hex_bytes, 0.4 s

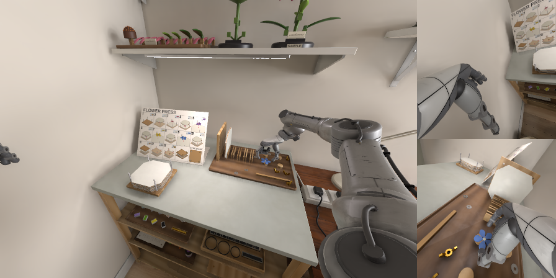R 324 520 662, -7 98 -21, -95 0 32, 38, tips 13 13 128, 16 89 129, 7 47 80, -11 43 71. L -513 252 264, 0 100 0, 45 0 -89, 104, tips 9 10 133, 25 -112 135, 6 -113 135, -11 -113 131. Base. Head -27 30. Camera 558, 0 51 86, 100 0 0

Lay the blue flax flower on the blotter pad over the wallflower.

7E67FA895800800800A21800800800800800800800800800800800800800800800800800800000800800800800800800800800800800800800800800800800800
